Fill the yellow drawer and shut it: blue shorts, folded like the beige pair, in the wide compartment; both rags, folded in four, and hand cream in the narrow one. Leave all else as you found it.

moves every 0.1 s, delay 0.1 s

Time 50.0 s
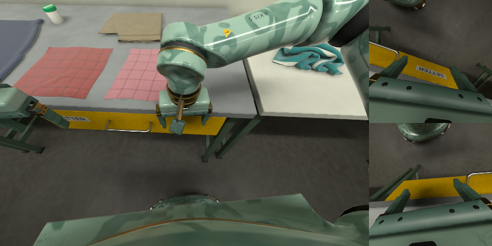C561 R499585296500600500400500491110e569520310 L399579290501600500400501491110e372494230 E495561

hold
L500499499 E510495
E534482
R500499499 E567465
E599448
E620437
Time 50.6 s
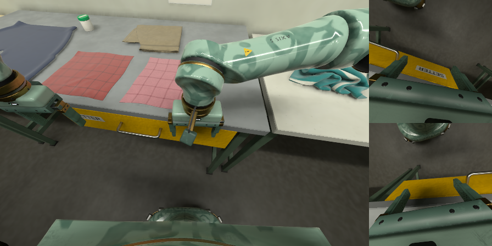C556 R509587294500600500400500509110e581521295 L410580305501600500400501508110e373495250 E504556

E624435
E610442
E581458
E547476
hold
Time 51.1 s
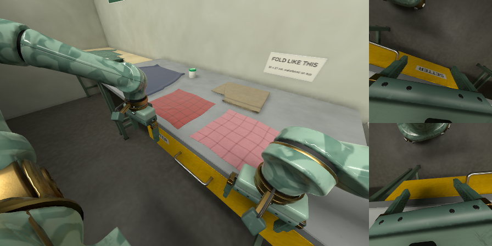C538 R541593274500600500421500562110e601527236 L464586338501600500421501561110e403501312 E538539

hold
hold
hold
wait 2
R500498499 L500498499
R500493499e497488497 L500493499e504486497
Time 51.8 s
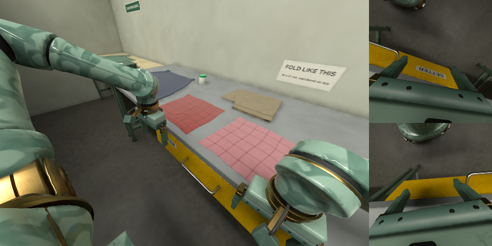C537 R543593272500600500424500565110e602527231 L469587339501600499424501565110e407502316 E540537

R499484499e494476494 L500484499e507473494
R499476498501500499500e492469492 L499476499501500499500e507467492
R499473499e492467491 L499473499e505467491
R499475500e492470492 L500475499e504471494
R500477500e493473492 L500478499e504475496
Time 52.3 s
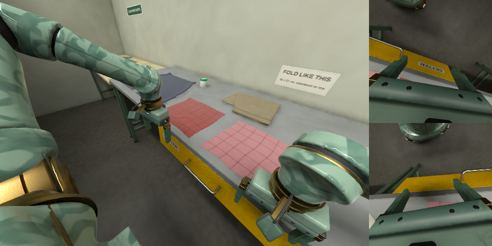C537 R546591276501600501424500565110e602524232 L472585342501600500424501565110e413498317 E540537

R500480499e494476493 L500480500e503477497
R500481500e494477493 L500480500e503478498
R500479500e493475493 L500479500e503477498
R500480500e493475494 L500480500e504477498
R500485500500500501500e494479495 L500485500e505480500
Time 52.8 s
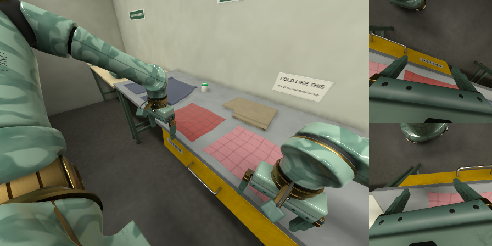C537 R551592280501600500424500565110e602522233 L476586347501600500424501565110e419497320 E540537

R500493500499500501500e496487497 L501493500499500501500e505487502
Le503495502
R500500500 L500500500500500500500
hold
hold
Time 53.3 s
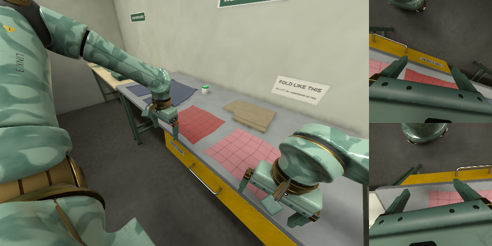C537 R552595282500600499424500565110e602521234 L478588349500600499424501565110e423496322 E540537

hold
E489503
E464512
E431523
E404532
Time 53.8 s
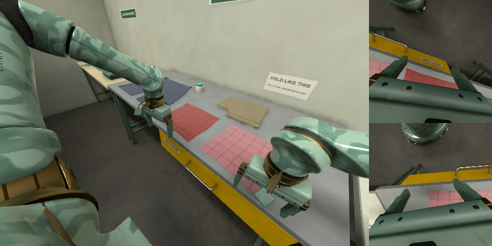C539 R548594287500600499419500559110e601520242 L468588348501600500419501558110e415495316 E535539

E393536
E402533
E430523
hold
hold
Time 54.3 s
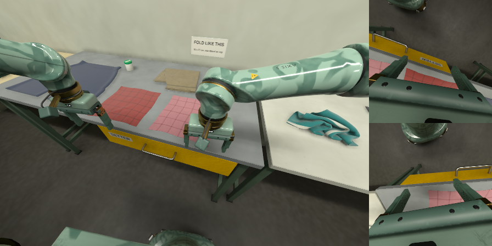C548 R515591305500600499401500514110e583517291 L416584321501600500401501513110e384492269 E508548

hold
hold
hold
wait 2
B501503498
B505512492
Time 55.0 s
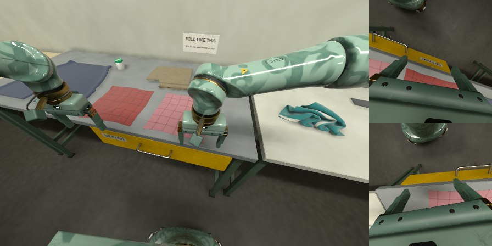C549 R512591306500600499401500511110e581517294 L413584319501600500400501510110e383492265 E506549

B511524484
B516534477
B519542471
B521547468
B523550466
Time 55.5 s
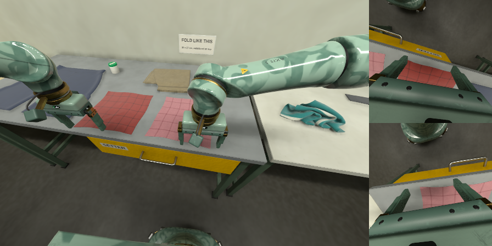C549 R512591306500600499401500511110e582517293 L413584319501600500400501510110e384492262 E506549

B523549466
B521545469
B518539474
B513530480
B508518488
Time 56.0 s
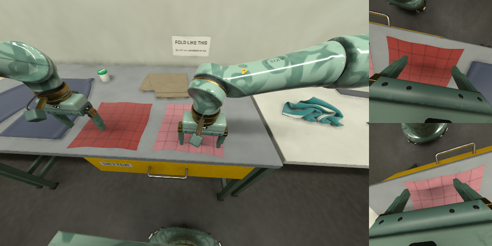C549 R512591306500600499401501511110e582517293 L413584319501600500400501510110e384492263 E506549

hold
hold
hold
hold
hold
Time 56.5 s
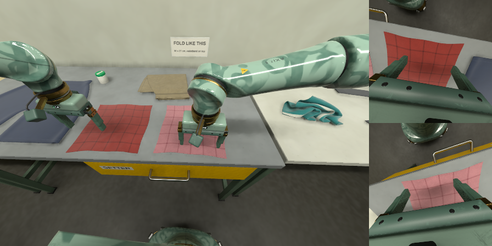C549 R512590306500600499401500511110e580517294 L413584319501600500400501510110e383492265 E506549

hold
hold
hold
hold
hold
L498499499
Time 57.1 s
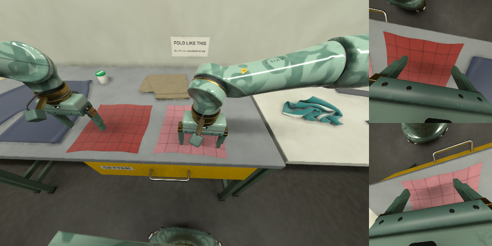C549 R512590306500600499401500511110e581517294 L413584319501600500400501510110e383492265 E506549

L495497499
L490495499501499499500
L485494498502498499500
L482493497502499498500
L479493496501499498500
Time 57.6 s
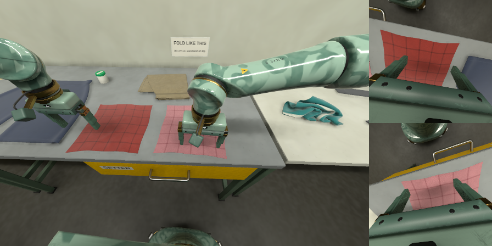C549 R512590306500600499401500511110e581517294 L408582318502600502400502508110e380493261 E506549

L478494495501499497500e483514479
L477495494502500496500e480519476
L478498492502501495500e480523476
L481501491501502495500e482525478
L486504492501504493500e483531482
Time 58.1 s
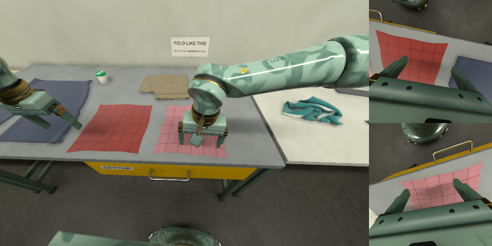C549 R512591306500600499401500511110e581517294 L396580315511599505401510509110e370502249 E506549

L491508494501507492500e484535485
L497511495501509492500e486540492
L504513498501512492500e488543497
L511513502501515491500e492543506
L518513506501518492500e495542511
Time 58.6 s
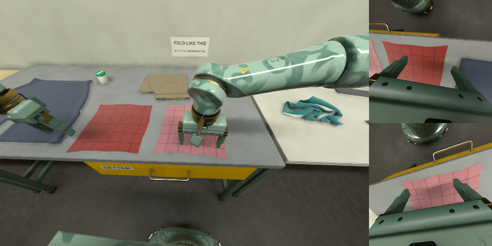C549 R512590306500600499401500511110e581517294 L395585314527596504407525527110e362521242 E506549

L524511510503521493500e499540520
L528507513504523494500e503536526
L531504515504525496500e507530531
L533499517505526498500e511521536
L534495519506527500500e513514537
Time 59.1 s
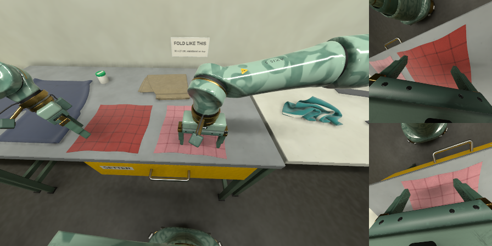C548 R512591306500600499401500511110e581517294 L409589321538593495431531565110e362542253 E506549

L533490519507527503500e516507539
L531486519507526505500e518500539
L528484518507525506500e519493537
L524482517507524507500e519489533
L520481516507522508500e519486529
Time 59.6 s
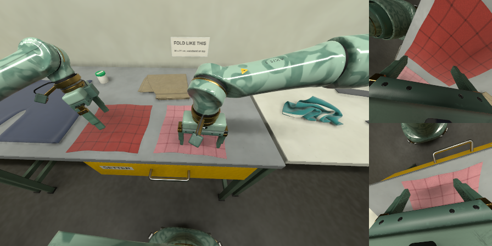C549 R512591306500600499401500511110e580517294 L426583331526596490470517594110e371544274 E506549

L517480514507520509500e518483525
L515480512507517509500e516482520
L512481511506515509500e515483517
L509483509505512508500e513483513
L506486507504509506500
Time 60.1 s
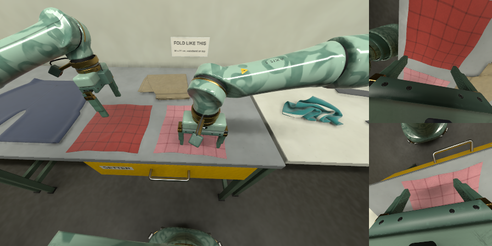C549 R512591306500600499401500511110e580517294 L433572338507600496502503600110e381535287 E506549

L504489505503507505500
L503493502502505503500
L502496501501502502500
hold
hold
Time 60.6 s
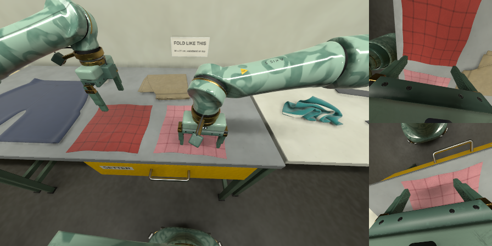C549 R512591306500600499401500511110e580517294 L435568340500600500511500599110e385531291 E506549

hold
R504500509500507500494 L506504504500500499494
R508501518500513500489 L513508508500500499489
R510502522500516500500 L516510510
R511501521500516500494 L516510510500500500494
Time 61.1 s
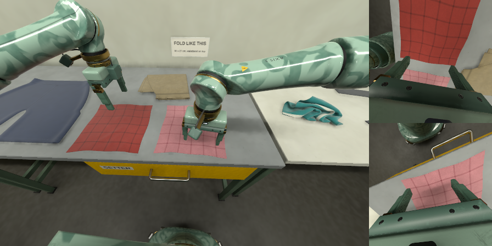C549 R514591311500600499403501523099e581518294 L439571343500600500511500599099e387532293 E506549

R510501521500516500500 L516509510
R510501521501516500494 L516509510500500500494
R510501521501516500500 L515509511
R509501521500516500494 L515509510501500500494
R509501521500515500500 L515509510
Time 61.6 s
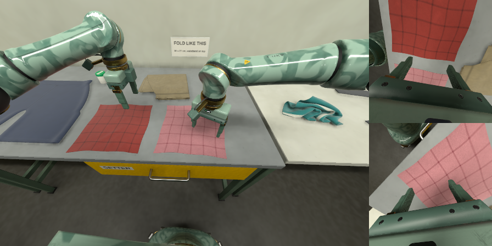C549 R520592323500600499414501552081e583520293 L447576349500600499511501599081e395535299 E506549

R509501521501515500495 L516509510500500500495
R510501521501516500500 L516509510
R510501521500516500494 L515509510500500500494
R509501521500515500500 L515509510
R509502521501515500494 L515509510501500500494
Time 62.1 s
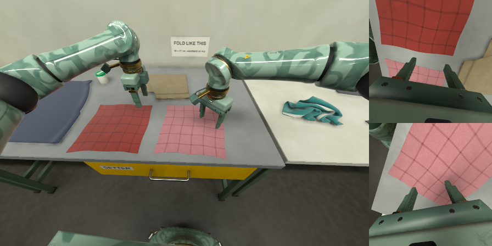C549 R525593335500600499434501575070e583522294 L456581355500600499511501599070e404538304 E506549

R510501521501516500500 L515509510
R510501521501516500495 L516509509500500500495
R509501521500516500500 L516510509
R509502521500516500494 L515510510501500500494
R509501521501515500500 L515509510
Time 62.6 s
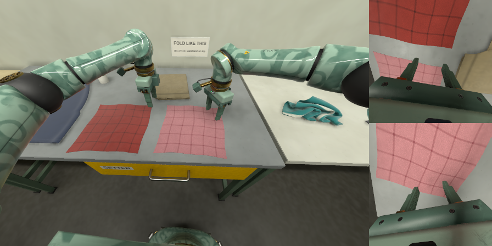C549 R530594346500600499459501591053e580525296 L465587360500600499511501599053e414541308 E506549

R510501520501515500494 L515509510500499499494
R510501520500516500500 L515509510
R510501521500516500495 L515509510501500500495
R509501521501515500500 L516509510
R509501521501516499494 L515509510501500500494
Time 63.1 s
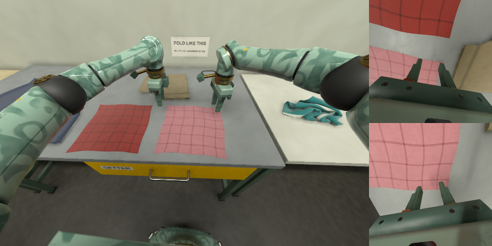C549 R536595358499600499488501599042e574528297 L473592366500600499510501599042e425544310 E506549

R509501522501516499500 L515509509500500500500
R508501520501514500500 L514509509
R505501512500509500500 L509505505
hold
hold
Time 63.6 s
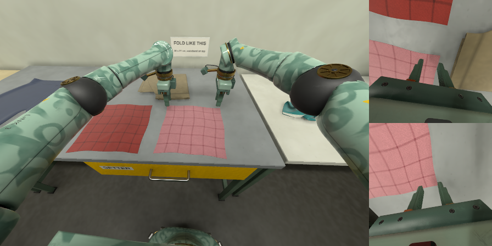C549 R540596367500600499511501599036e563533299 L479596371500600499510501599036e438545311 E506549

hold
hold
L500500500
R500498499
hold
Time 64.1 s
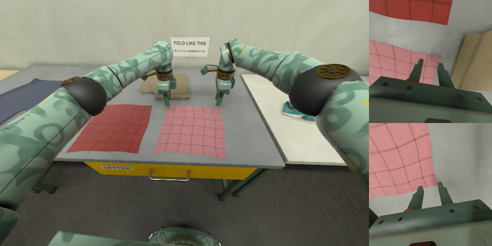C549 R540596367500600499511501599036e563533299 L480596371501600499510500599036e438545311 E506549

hold
hold
R501514497501499500500 L503513500
R502528494 L505526500501499501500
R502527496 L504526499
R501517499 L501516500
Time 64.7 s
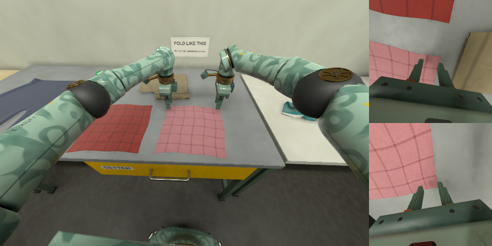C549 R540602366500600500510500599036e566536299 L481602371500600500510500600036e440548311 E506549

R499508499500499500500 L500507499
L500502499
hold
hold
hold
R500500500 L500501499
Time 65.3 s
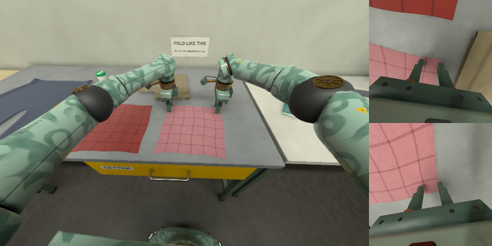C549 R541607366500600500509500600036e566538300 L481606371500600501509499600036e440550311 E506549

R500501500
R500501499
R500501499
R500501500
R500501500 L500500499
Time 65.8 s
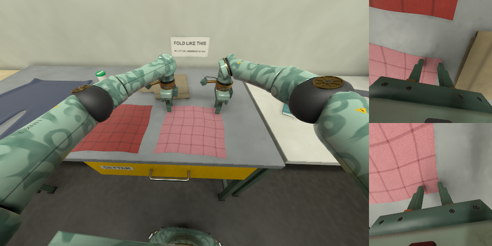C549 R541607366500600500509500600036e566539299 L481606371500600501509499600036e440550311 E506549

R500501500
R500501500 L500501499
R500501499
R500501499501500500464 L500501499499500500490
L500501499499500500490
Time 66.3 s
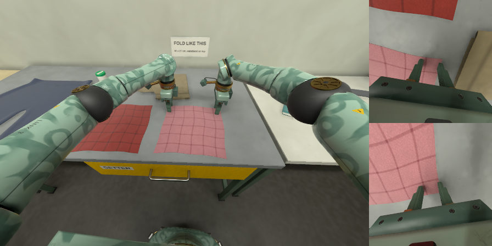C549 R541608366500600500509500600036e566539299 L481606371500600501509499600035e440550311 E506549

R500500500 L500501499500500500490
L500500499500500500490
L500501499500500500490
R500501500 L500501499500500500492
L500500499500500500493
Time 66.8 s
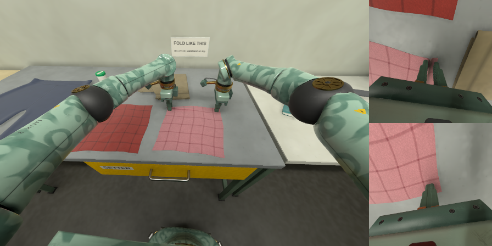C549 R541609366500600501509499600000e566539299 L481606371500600501509499600006e440550311 E506549

R500501499 L499501500500500500495
R500502499
hold
R500501500
hold
hold
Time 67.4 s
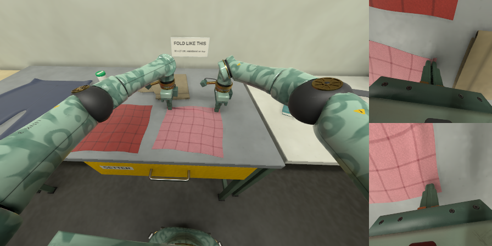C548 R541609366500600501509499600000e566539300 L481606371500600501509499600002e440551311 E506549

hold
R499498501499501500510
R499495502499501500536
hold
R500497500
L500501499
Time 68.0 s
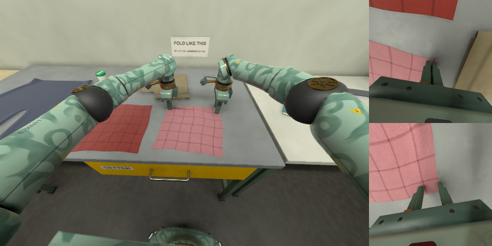C549 R540607366500600500510500599036e565539300 L481606371500600501510499600002e440550311 E506549

R500500500
R500503500
R500506499
hold
hold
